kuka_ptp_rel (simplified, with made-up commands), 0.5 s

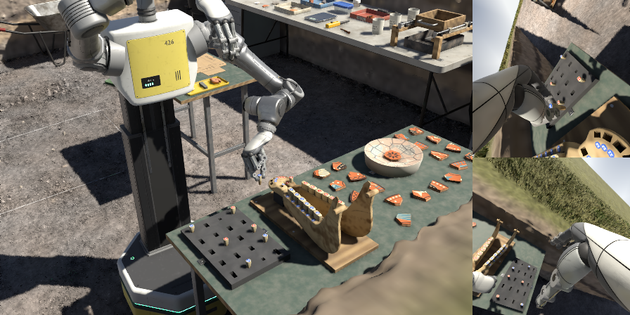R joints 117 38 -62 89 -96 101 -105, 529 56 604, 0 0 -100, 100 0 0, 104, tips 9 -10 133, 25 112 135, 7 113 135, -11 113 131. L joints 17 45 -33 131 48 -65 -34, 529 161 139, 42 2 -91, -9 100 -2, 0, tips 17 -39 134, 18 -62 135, 7 -48 67, -11 -46 60. Torso joints 811. Base. Camera 1727 -537 1055, -76 39 -52, 48 88 -5

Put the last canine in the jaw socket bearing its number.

R: PTP_REL {A1 -0.08, A2 0.14, A3 0.02, A4 0.11, A5 0.01, A6 -0.04, A7 -0.03}
L: PTP_REL {A1 -3.61, A2 7.37, A3 5.77, A4 -4.44, A5 11.08, A6 6.51, A7 -10.02}
L: GRIP(0.1)
L: SET_thumb({thumb_x -0.3, thumb_y 0.1, thumb_z 0.9})
